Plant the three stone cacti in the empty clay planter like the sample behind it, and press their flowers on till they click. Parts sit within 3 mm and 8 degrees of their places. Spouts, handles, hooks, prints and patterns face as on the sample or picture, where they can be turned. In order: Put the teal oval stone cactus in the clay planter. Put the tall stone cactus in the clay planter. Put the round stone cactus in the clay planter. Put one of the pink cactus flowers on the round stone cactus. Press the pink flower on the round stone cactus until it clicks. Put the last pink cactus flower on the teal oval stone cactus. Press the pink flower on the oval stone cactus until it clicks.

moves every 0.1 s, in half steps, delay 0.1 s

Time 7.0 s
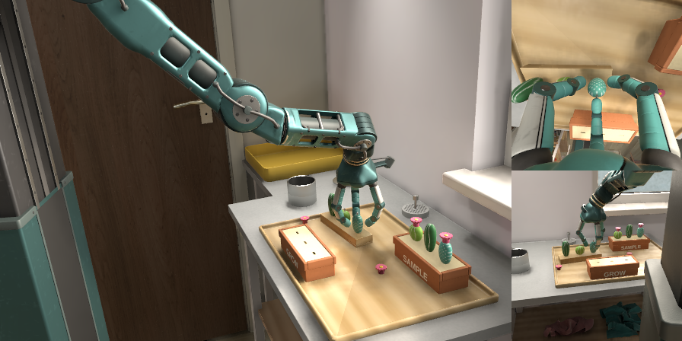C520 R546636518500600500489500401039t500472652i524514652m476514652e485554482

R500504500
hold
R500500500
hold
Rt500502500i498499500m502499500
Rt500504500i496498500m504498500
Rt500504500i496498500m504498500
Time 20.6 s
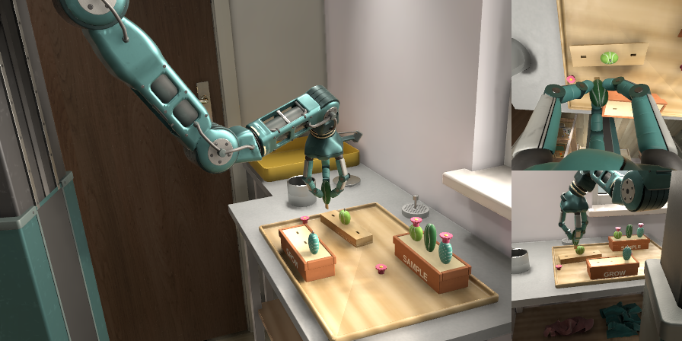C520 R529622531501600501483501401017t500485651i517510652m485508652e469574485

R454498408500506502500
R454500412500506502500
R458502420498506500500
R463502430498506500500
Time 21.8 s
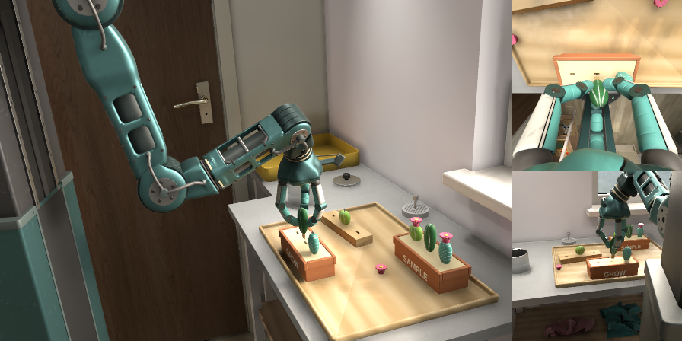C520 R513623499500600500475500403017t500485651i517510652m486508652e447584468

hold
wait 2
R502500504496500500500t500522487i469483478m530484478
R504502506492500500500i469483478m530484478
R506504508490500502500i469483478m530484478
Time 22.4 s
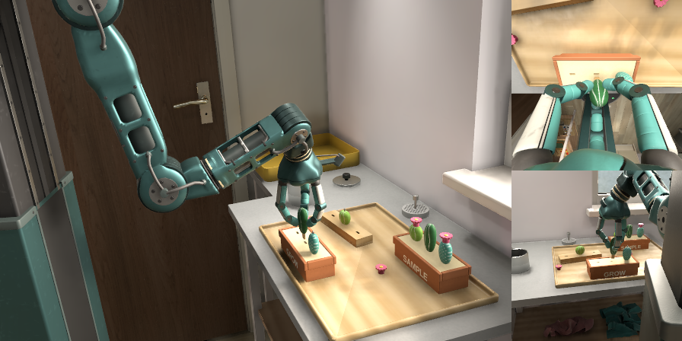C520 R513623500500600499475499403017t500485651i517510652m486508652e447584468

R506506506492500502500i469483478m530484478
R502506504i469483478m530484478
R500508502498500500500i469483478m530484478
R500510500i469483478m530484478
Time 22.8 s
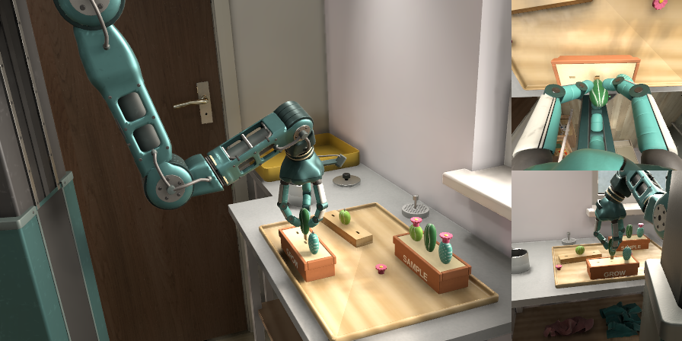C520 R514625501499600494475494403017t500485651i517510652m486508652e449584469

R500510498i469483478m530484478
R500510498i469483478m530484478
R500510500i469483478m530484478
R500510500i469483478m531484478
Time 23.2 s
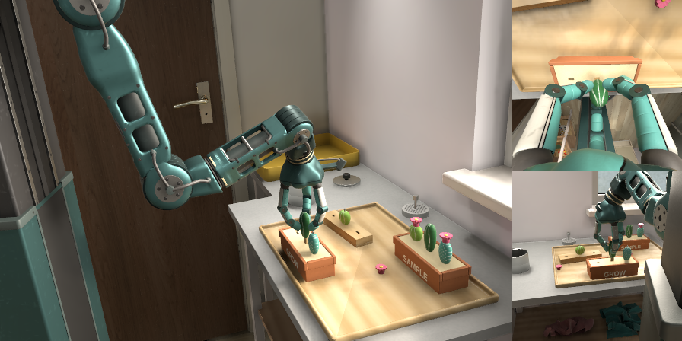C520 R514627501499600493475493403017t500485651i517510652m486508652e448584469

R500510500i469483478m531484478
R500510500i469483478m531484478
R500512500i469483478m531485478
R500512500i469483477m531485478
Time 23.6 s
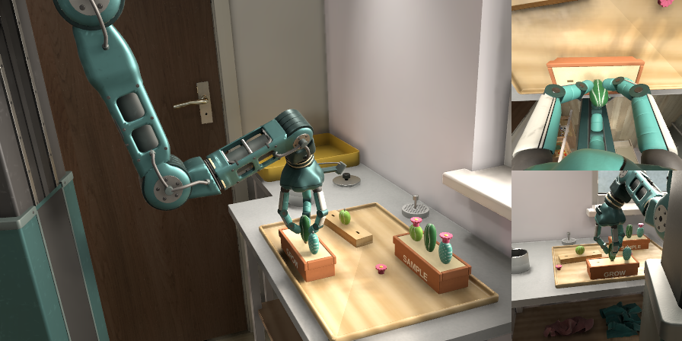C520 R514629501499600493475493403017t500485651i517510652m486508652e448584469

R500510500i469483477m531485478
R500512500i469483478m531485478
R500516500i469483478m531485478
Ri469484478m531485478
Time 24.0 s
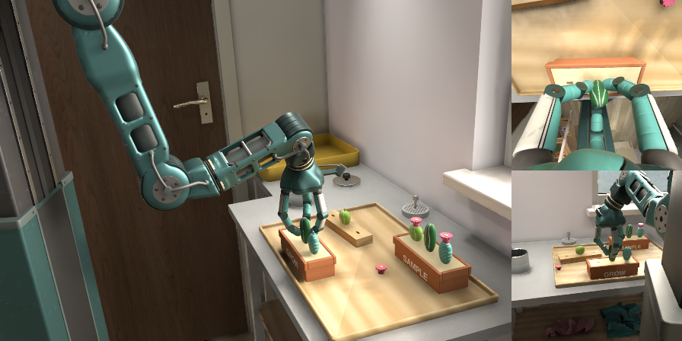C520 R514630501500600493475493403017t500485651i517510652m486508652e448584469

Ri469484478m530485478
Ri469484478m530485478
Ri469484479m530485479
Rt500517491i476487485m524488485
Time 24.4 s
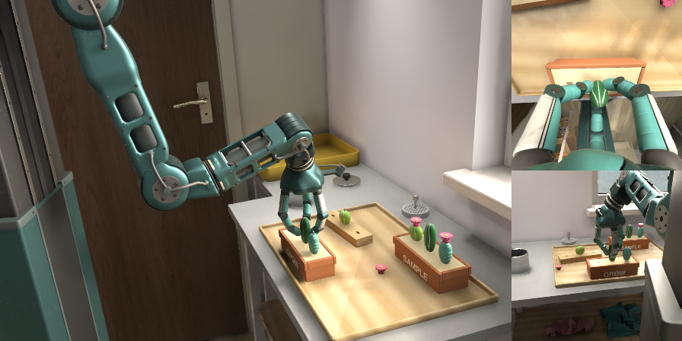C520 R514630501500600493475493403017t500486651i517510652m486508651e448584469

R500514500t500506497i491495496m509496496
R500512500t500499500i500500501m500500501
Rt500499500i501500500m499500500
Rt500498500i501501500m499501500
Rt500498500i501501499m499501499
Rt500493500i505503500m496503500
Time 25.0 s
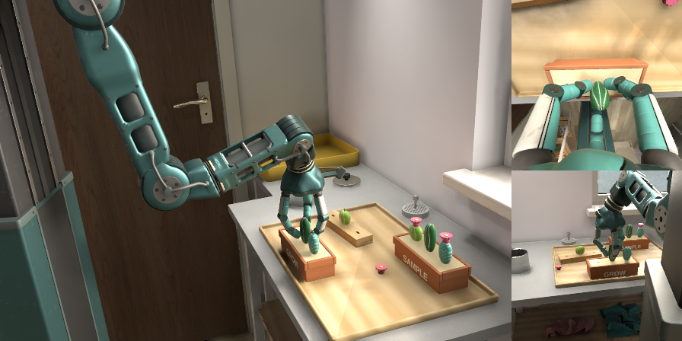C520 R514632501499600493475493403021t500484651i519511652m483510652e448584469

R498492500t500488501i509505500m490506500
R500484500i507504501m491505501
R502466504t500493501
R508448510i501500500
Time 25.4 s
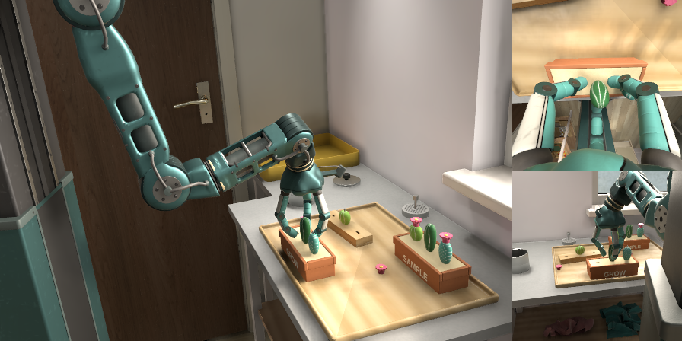C520 R514630501499600493475493403040t500473652i526515652m476514652e448584469

R521444527502498500500
R536450544504494500500
R553468559504492500500
R565488569504492500500
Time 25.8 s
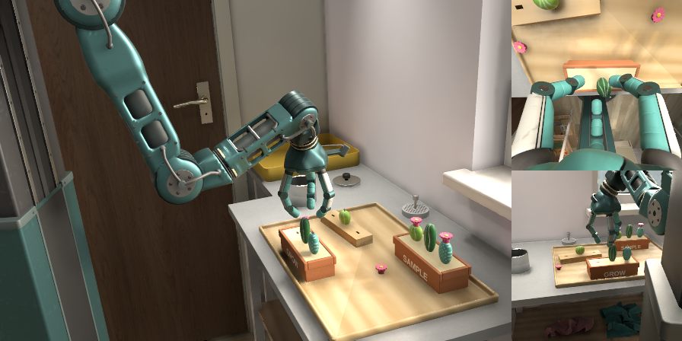C520 R518619506500600494477495403044t500470653i526515652m474515652e455582472

R566510573504492500500
R563528569506490500500
R555540559506492498500
R546546550504494498500
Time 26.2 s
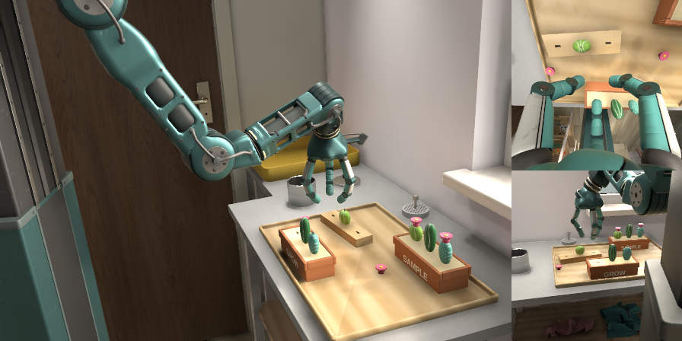C520 R532620522499600497483497401044t500470653i526515652m474515652e470575480

R534542538504496498500
R525534525504496498500
R513522513
R506510504
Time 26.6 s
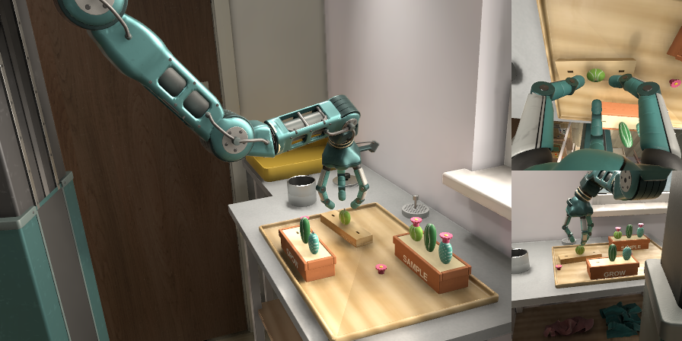C520 R540629530499600499487499401044t500470653i526515652m474515652e478568486

hold
R500500500
hold
hold
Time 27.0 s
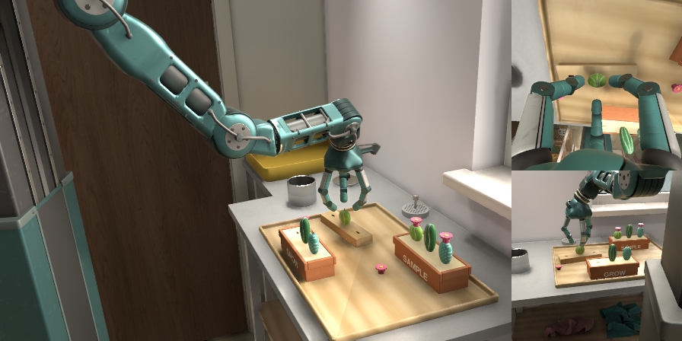C520 R541630531500600500487500401044t500470653i526515652m474515652e479567486

hold
R500504500
R500508498
R500516498
R500524500
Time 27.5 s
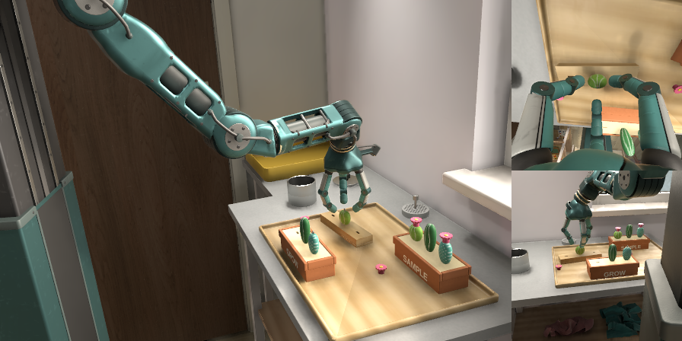C520 R541632531500600500487500401044t500470653i526515652m474515652e479568486

R500528500
R500528500
R500520500
R500510500
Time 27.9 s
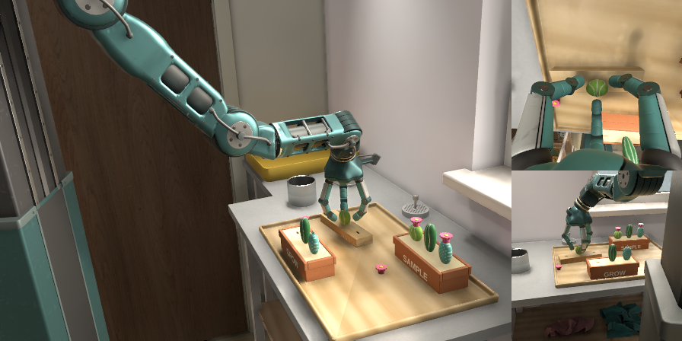C520 R541638531500600500487500401044t500470653i526515652m474515652e480567486

hold
hold
hold
Rt500506500i496498500m504498500
hold
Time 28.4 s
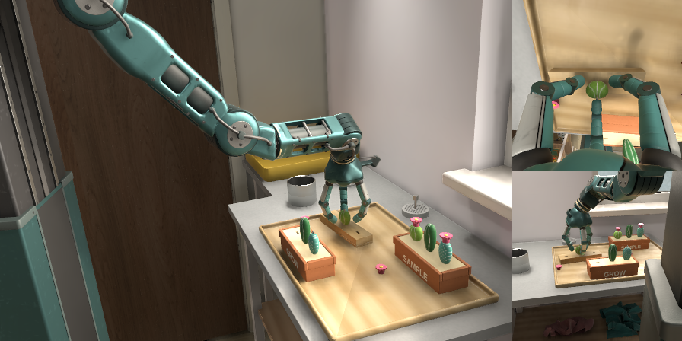C520 R541638531500600500487500401044t500470653i526515652m474515652e480567486

Rt500506500i496498500m504498500
Rt500506500i496498500m504498500
Rt500505500i496498500m504498500
Rt500506500i496498500m504498500
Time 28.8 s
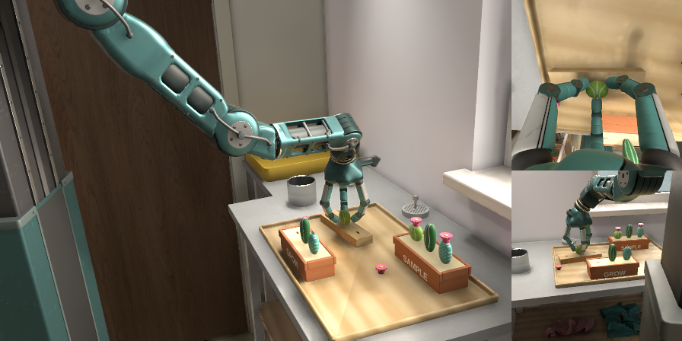C520 R541638531500600500487500401030t500478653i521512652m479512652e480567486

Rt500501500i496498500m504497500
Ri500500499m504497500
Rm504497500
Rt500507497i493496497m506497497
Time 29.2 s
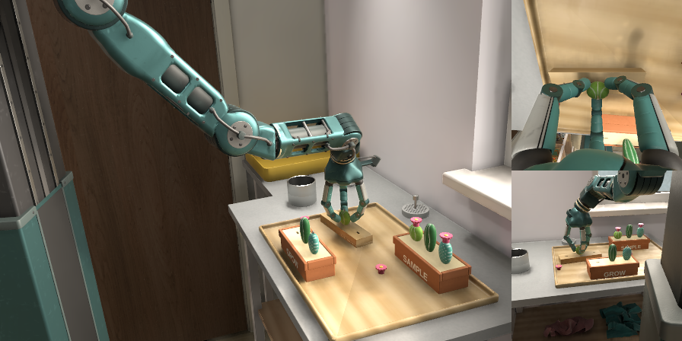C520 R541638531500600500487500401026t500480653i520512653m482510653e480567486

Rt500515493i482490492m515492491
Rt500520490i475486487m521488486
R500498500m521488487
R500494500
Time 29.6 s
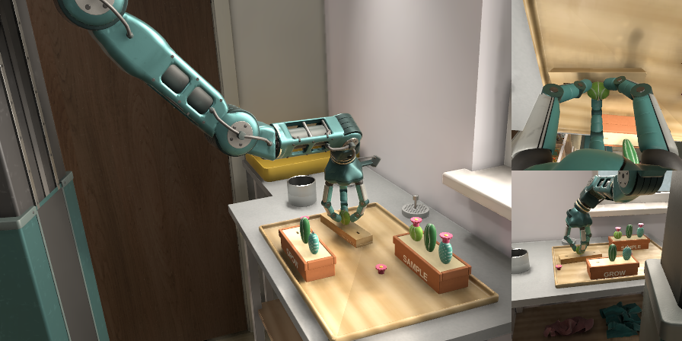C520 R541638531500600500487500401021t500483652i518511652m484509652e480567486

R500484500m521488487
R498470500
R490458494
R477450485500502500500
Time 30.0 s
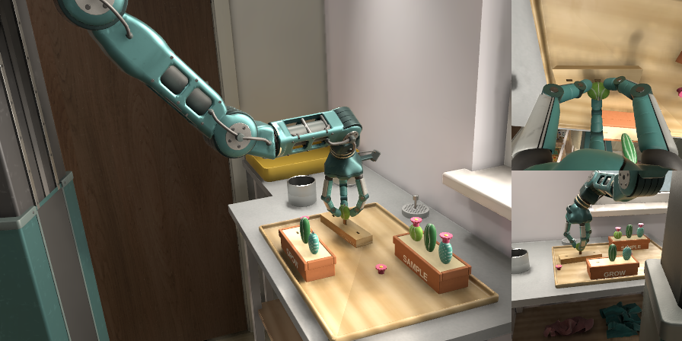C520 R541633531500600500487500401021t500483652i518510652m484509652e479567486

R455454474500506500500t500518491i476486486m523487486
R432466461500508500500t500521489i473484483m526486483
R420478452500510500500t500523487i471483480m528484480
R418490450500510502500t500524487i469482479m530483479
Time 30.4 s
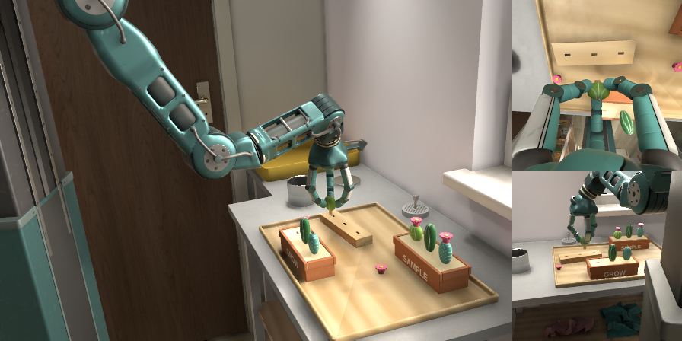C520 R529625524501600500483501401021t500483652i518510652m484509652e469575481

R424498454498508502500
R434502461498508502500t500522487m530483478
R449502469500506502500t500520488i474485482m532482477
R465506478500504500500
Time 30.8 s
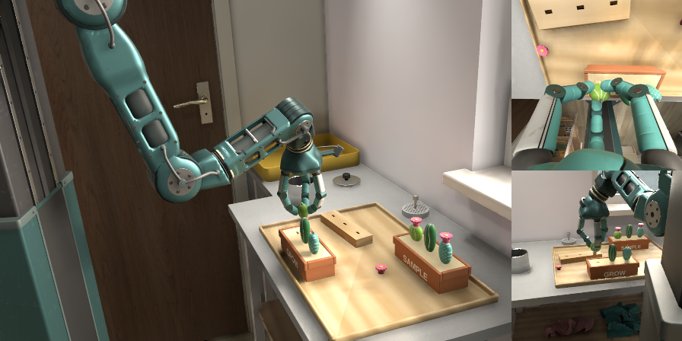C520 R514624515500600500477500403017t500487650i513508650m481511653e452583473

R479508487t500518489i476487483m534481475
R488510493i476487484m533481476
R496508498500502502500i475488484
R498504500i475488484
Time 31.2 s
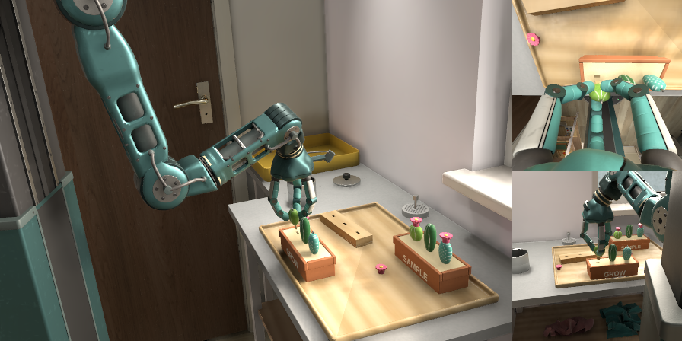C520 R510626512500600500475500403017t500487650i514508650m481511653e446584470

Ri475488484m534481475
Ri475489484m534481475
Rt499518490i475489484m534481475
Rt499518490i475490484m534481475
Rt499518490i474490484
Rt499518489i474490484
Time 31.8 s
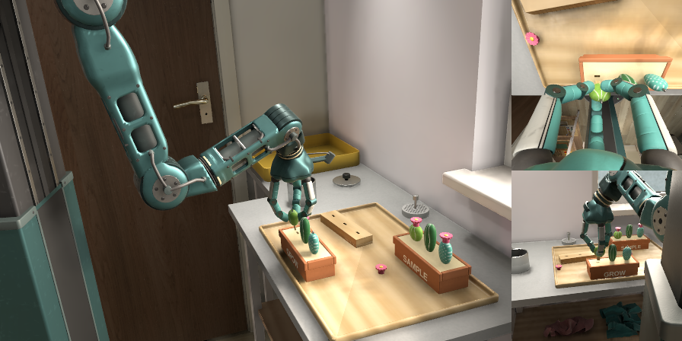C520 R509626512500600500475500403017t500487651i514508650m481511653e446584470

Rt499518489i474491484m534481474
R502500500498496500500t499518490i474491484m534481474
R504502504494490502500t499517490i474491484m534481474
R506504506490488506500t499517490i474492484
R506504508488486505500t499517490i474492485m534481474
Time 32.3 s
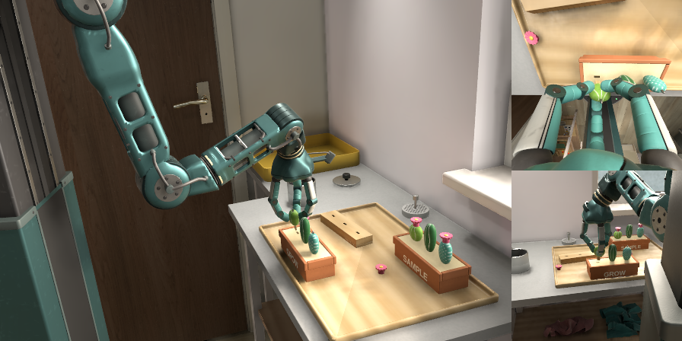C520 R510626513499600498478498402017t500487651i514508650m481511653e447584471

R506502506490486506500t499517490i474492485m534481474
R506502506490486506500t499517491i474492485
R504504504492490504500t499511494i480497490m529484480
R502508502t499509495i482498492m527485482
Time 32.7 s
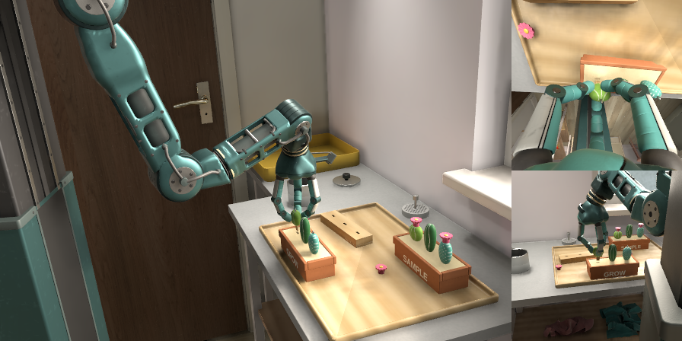C520 R511627514496599490488489401017t500487651i514508650m481511653e453582474

R500510500t499510495i482498492m529484480
R500510500t499510495i482499492m531483477
R500510500t499510495i482499492m531482477
R500510500t499510495i482499492m530483478
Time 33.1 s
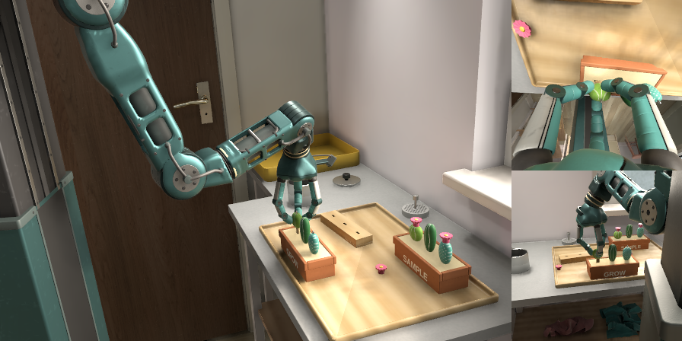C520 R511629514495599488490487401018t500486651i514508650m481511652e454582475

R500510500t498510495i482499492m529484479
R500510500t498509495i482499492
R500510500t498509496i482499493m530483479
R500510500t498509496i482500493
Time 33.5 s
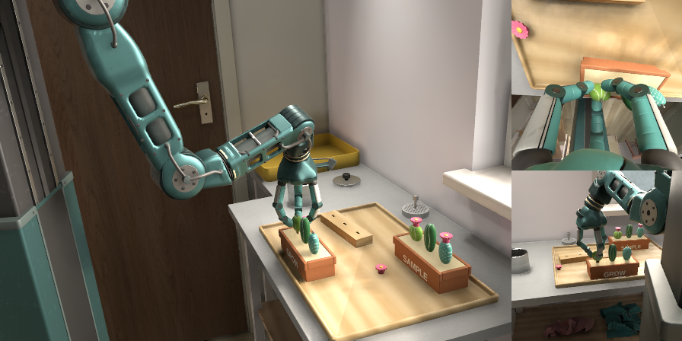C520 R511631514495599488490488401018t500486651i515508651m482511652e454582475

R500512500t498509496i482500493
R500512500t498509495i482500492m530483478
R500512500t498510495i480499492m531483478
R500516500t498512493i478497490m532482476
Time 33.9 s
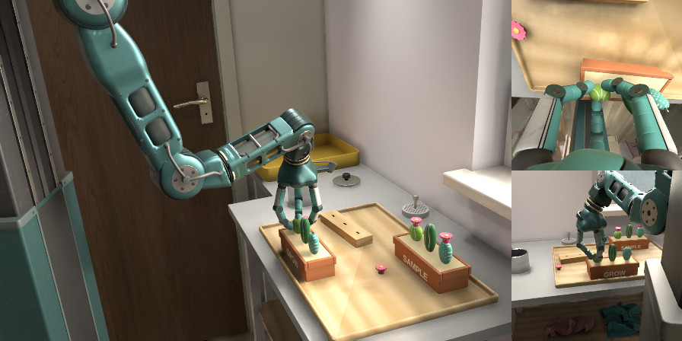C520 R511633514496599488490488401018t500486651i515508650m482511652e453582475

R500516498t498514493i475496488m534481475
R500516498t498515492i474495487m535481474
Rt498515492i474496487m535481473
Rt500520488i474485482m531482479
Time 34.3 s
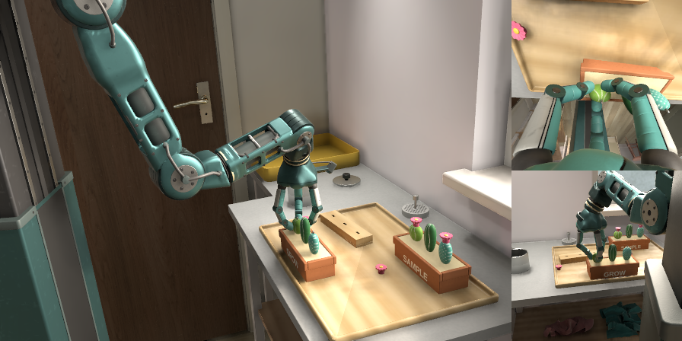C520 R511633514496599488490488401017t500487650i514508650m482511651e453582475

hold
Rt500510495i486492493m517490492
R500514498t500499500i500500501m501499500
R500512498t500498500i501501500m501500500
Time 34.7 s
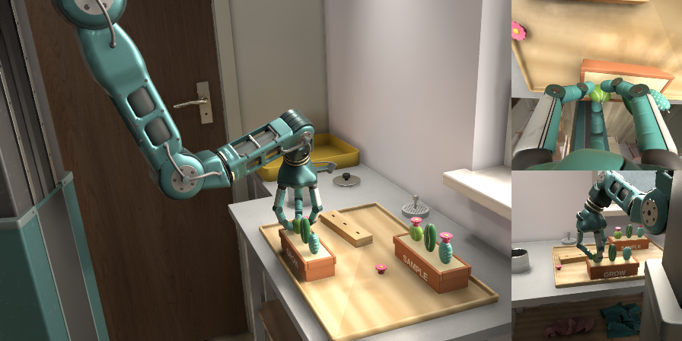C520 R511633514496599488490488401017t500487650i514508650m480511652e453582475

Rt500498500i502501500m500500499
Rt500498500i502501500m500500499
Rt500497500i502501500m499501499
R500496500t500490501i507504501m495503500
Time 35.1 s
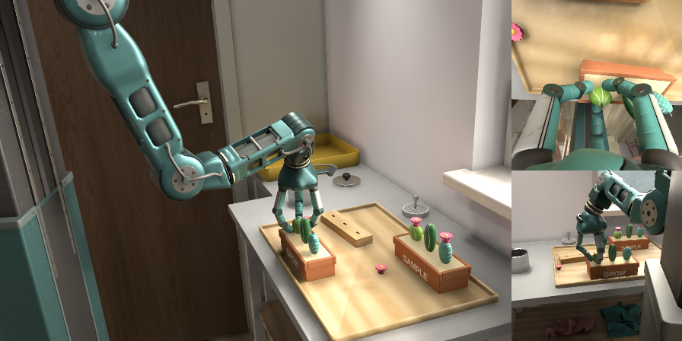C520 R511635514495599488490487401022t500485650i516509650m479512651e453582475

R500490502t500489502i507504502m493504501
R502474506m496502501
R503456514502498500500t500495501m500500501
R508452532506492498500m502499501
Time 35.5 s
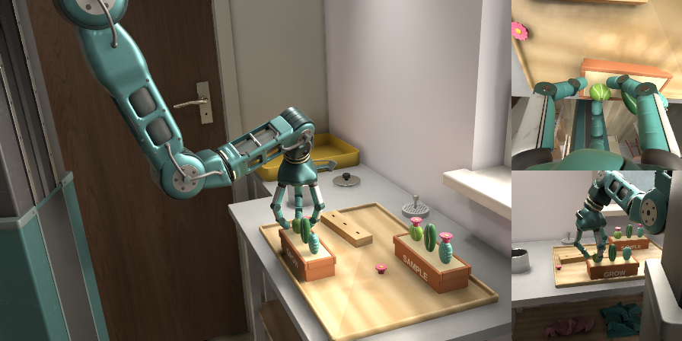C520 R512631515496599488490488401039t500474652i523513652m473515652e454582475

R511464557510486498500m502499500
R512492575514482497500i501501501
R516524587518478495500
R516546585518478495500
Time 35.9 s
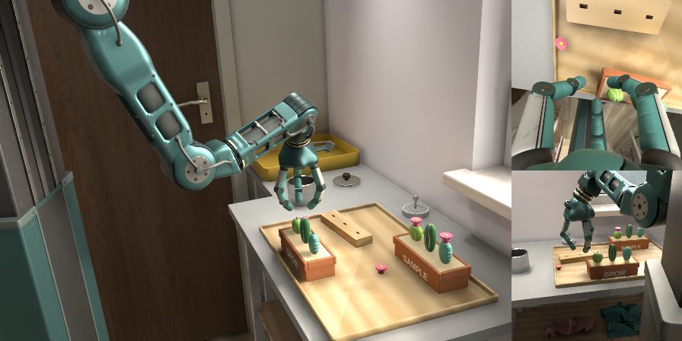C520 R514626528499600496501496400039t500472652i524514653m475514652e458580479

R514554577518480495500
R511550561514484495500
R510540543510490494500
R507526526508494496500
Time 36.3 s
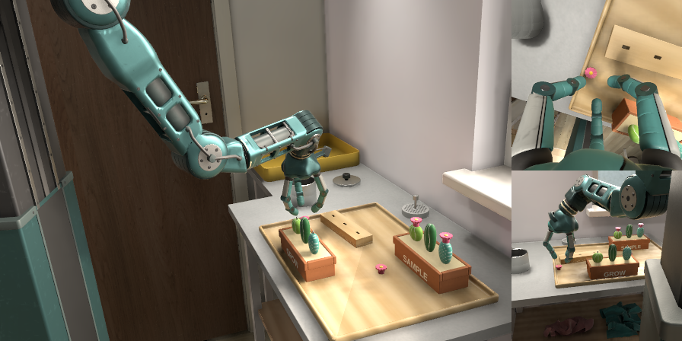C520 R517637544502600507515507401040t500472652i524514653m475514652e463576485

R501514514
R500506506502498498500
hold
hold
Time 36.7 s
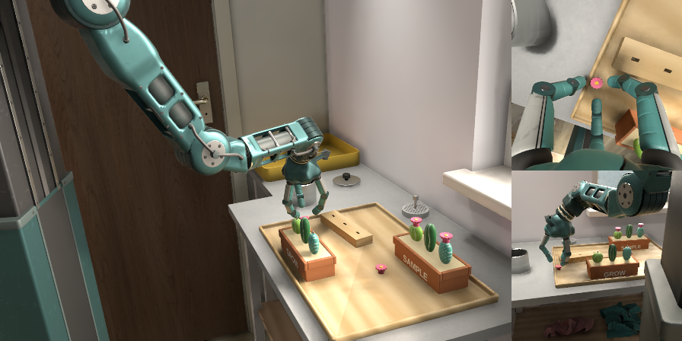C520 R518639547503599510518509402040t500472652i524514653m475514652e465575487

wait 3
Rt500504500i495497499m504498500
hold
Rt500504501i496498500m504498500
Rt500502500i497498499m503498499
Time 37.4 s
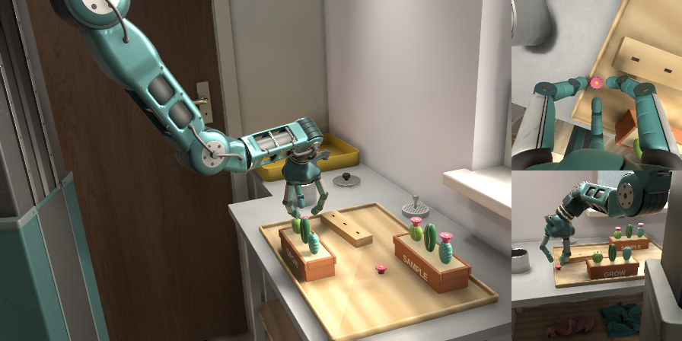C520 R517639547503599510518509402032t500475652i521512652m478512652e465575487

Rt500507497i490494496m510494496
Rt500502499i498499499m502499499
Rt500505499i495497498m505497498
Rt500497502i505503502m496502502
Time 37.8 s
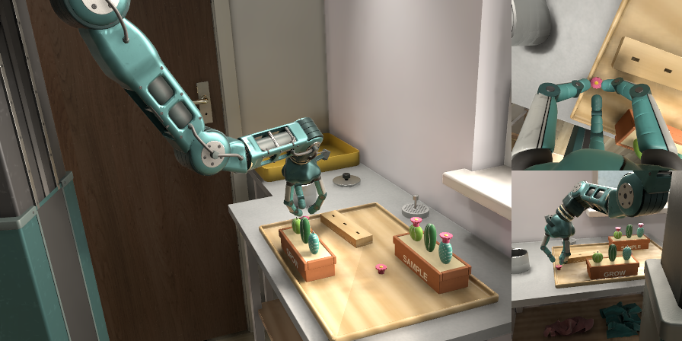C520 R517639547503599510518509402019t500480651i514508650m485509650e465575487

hold
Rt500497501
Ri502501501
hold
hold
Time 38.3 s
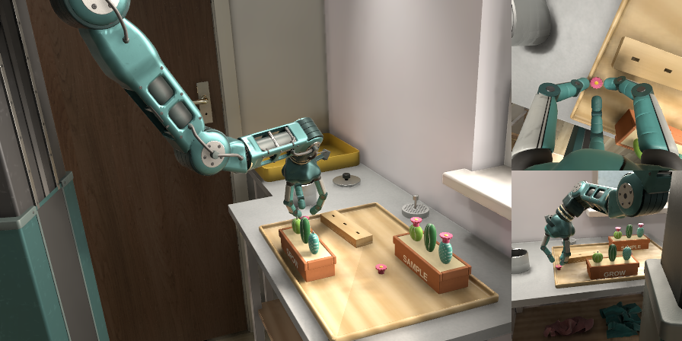C520 R517639547503599510518509402027t500478652i519511652m481511652e465575487

R500504500
R500508502
R500516502
R502524502
R500522502
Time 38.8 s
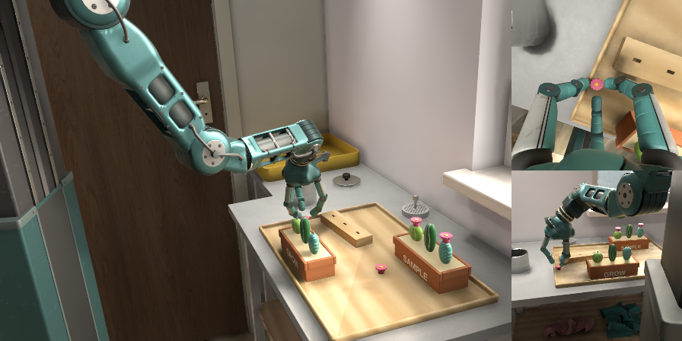C520 R517641547503599510518509402027t500478652i519511652m481511652e465575487

R500512502
hold
R500502500
hold
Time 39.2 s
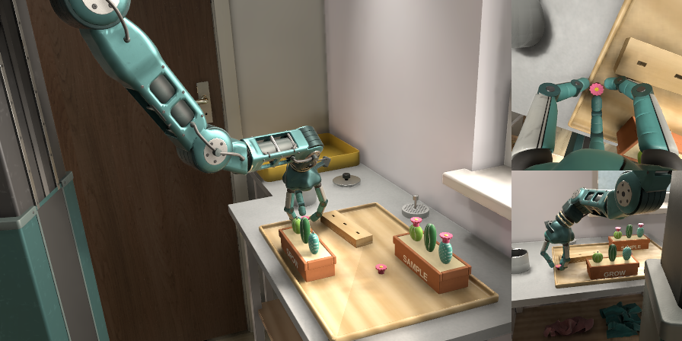C520 R518644548503599510518509402027t500478652i519511652m481511652e466575488

hold
Rt500502500i498499500m502499500
Rt500505500i496498500m504498500
Ri496498500
Rt500505500i496498500m504498500
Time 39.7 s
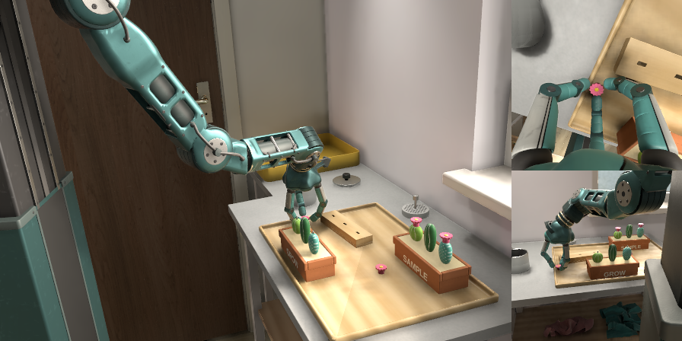C520 R518645548503599510518509402022t500481652i517510652m483510652e466575488

Rt500505500i496497500m504498500
Rt500501499i498499499m502499499
Rt500504497i494496496m506497496
Rt500508496i490494494m510494494
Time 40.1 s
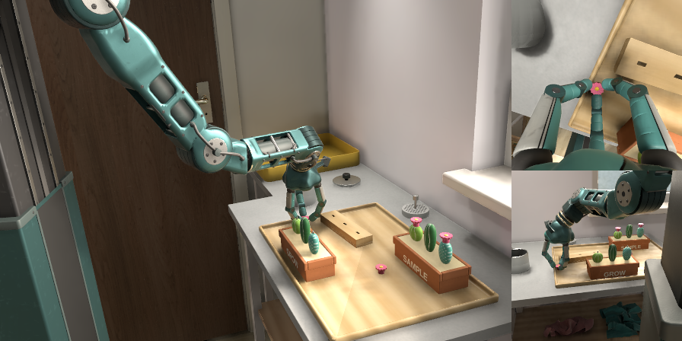C520 R518644548503599510518509402019t500483653i516509653m485509653e466575488

R500500500t500509496i489494494
R500498500i490494495
R500494498
R500484498i491495495
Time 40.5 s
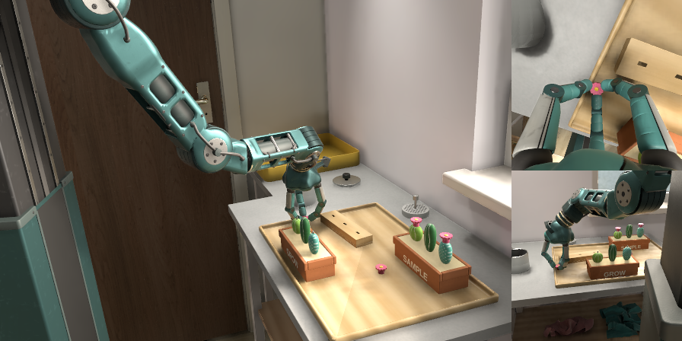C520 R518645548503599510518509402016t500483652i514508652m486508651e466575488

R498474494
R497464484
R493454470500498500500
R488446449i491495495
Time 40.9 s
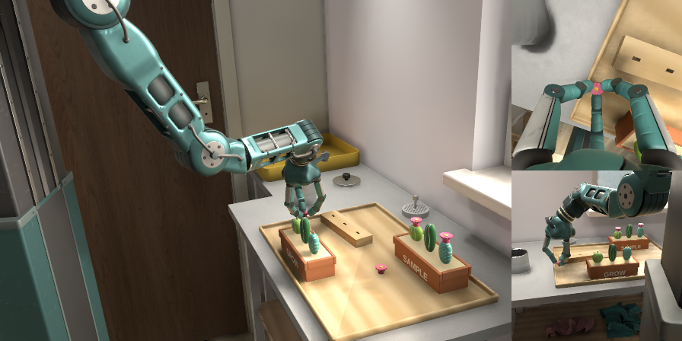C520 R517639546503599510518509402013t500488650i514508651m486508651e464576486

R483446431500498502500t500502499m509495495
R482446421500496502500
R482448419i491495496
R484458423498498500500
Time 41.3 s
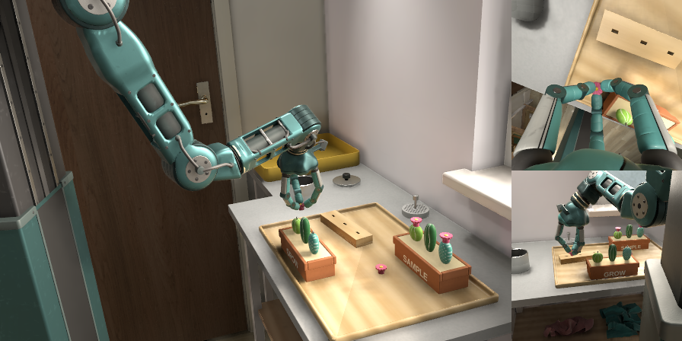C520 R514626530503599511520510403012t500489650i514508651m486508651e457581476

R485468431498496500500
R487480441
R490490453
R492498468
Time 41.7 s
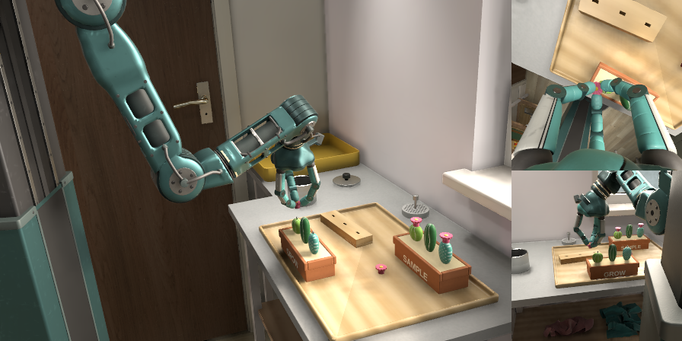C520 R511620517503599510522510403012t500489650i514508651m486508651e453582472

R495500480
R499500488m509495496
hold
R500500498
